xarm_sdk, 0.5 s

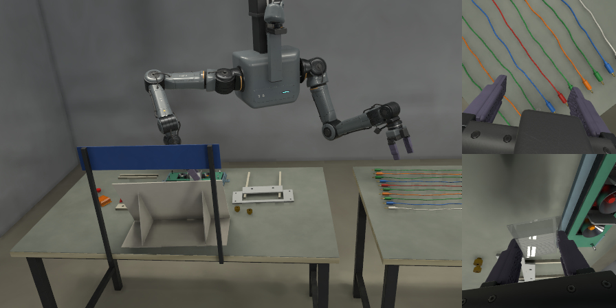R 251 -477 96, 6 42 -91, -99 15 0, 53. L 554 434 150, 39 15 -91, 34 -94 0, 94. Base. Camera 1972 -753 958, -88 23 -40, 29 96 -7
right.set_servo_cartesian([251.0, -476.9, 96.4, -180.0, 25.0, -98.4])
right.set_gripper_position(479)
left.set_servo_cartesian([553.5, 434.3, 149.8, -179.9, -24.8, 20.1])
left.set_gripper_position(850)
base.move(0.0, 0.0, 0.0)

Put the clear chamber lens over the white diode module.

right.set_servo_cartesian([250.6, -476.7, 96.4, -180.0, 25.1, -98.4])
right.set_gripper_position(398)
left.set_servo_cartesian([553.1, 434.6, 150.1, -179.9, -24.8, 20.1])
base.move(-14.0, 4.3, -13.3)
